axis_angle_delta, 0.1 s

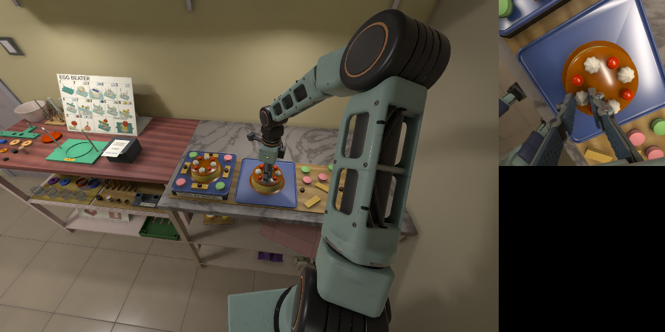R 507 2 87, -1 0 -100, 90 -43 -1, 25. Base. Camera 0 127 695, 69 -7 -73, -10 -99 0

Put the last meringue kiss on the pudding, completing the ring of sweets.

position: 0.0 0.0 -0.1; rotation: 0.07 -0.99 0.14 0.1; gripper: 3.5
base: 0.0 0.0 0.0
